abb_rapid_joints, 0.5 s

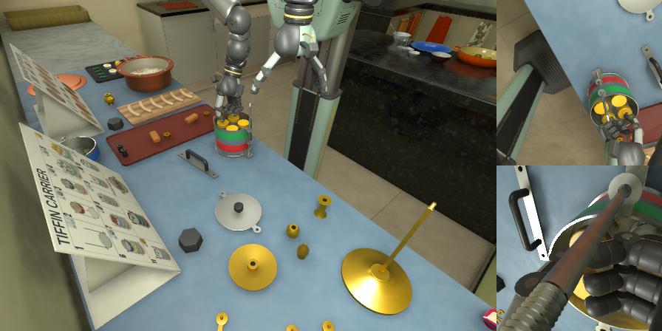R joints 99 8 -120 117 -64 -26 11, 455 -19 983, 38 3 -93, -92 -8 -38, 0, tips 0 3 144, 23 11 108, 0 11 108, -23 11 108. L joints 135 45 -127 122 -72 24 -53, 446 244 1182, 0 0 -100, 83 -56 0, 126, tips 0 86 139, 23 -84 140, 0 -84 140, -23 -84 140. Torso joints 865. Base. Camera 937 600 1456, -53 -53 -67, -72 69 2
T_ROB_R: MoveAbsJ [98.8,8.4,-120.5,116.7,-64.1,-26.4,11.0], vmax, fine, tool0;
T_ROB_R: g_MoveTo 0.0;
T_ROB_R: Set_thumb [0.0,2.7,143.9];
T_ROB_R: Set_index [23.0,10.9,108.2];
T_ROB_R: Set_middle [0.0,11.3,108.4];
T_ROB_R: Set_ring [-23.0,11.1,108.0];
T_ROB_L: MoveAbsJ [134.9,45.1,-126.7,122.1,-71.8,24.5,-53.0], vmax, fine, tool0;
T_ROB_L: g_MoveTo 126.1;
T_ROB_L: Set_thumb [0.0,85.5,138.7];
T_ROB_L: Set_index [23.0,-83.9,140.4];
T_ROB_L: Set_middle [0.0,-83.7,140.3];
T_ROB_L: Set_ring [-23.0,-84.4,140.2];
Set_torso [865.1];
Set_base [0.0,0.0,0.0];

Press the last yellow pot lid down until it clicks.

T_ROB_R: MoveAbsJ [99.8,8.7,-119.4,118.5,-65.4,-24.9,12.5], vmax, fine, tool0;
T_ROB_R: Set_thumb [0.0,-4.9,150.4];
T_ROB_R: Set_index [23.0,11.5,108.7];
T_ROB_R: Set_middle [0.0,11.9,108.3];
T_ROB_R: Set_ring [-23.0,11.3,107.9];
T_ROB_L: MoveAbsJ [135.3,45.3,-126.6,122.5,-72.0,24.7,-52.8], vmax, fine, tool0;
T_ROB_L: Set_thumb [0.0,85.7,138.1];
T_ROB_L: Set_index [23.0,-84.7,140.3];
T_ROB_L: Set_middle [0.0,-83.8,140.3];
T_ROB_L: Set_ring [-23.0,-84.5,140.1];
Set_torso [864.1];
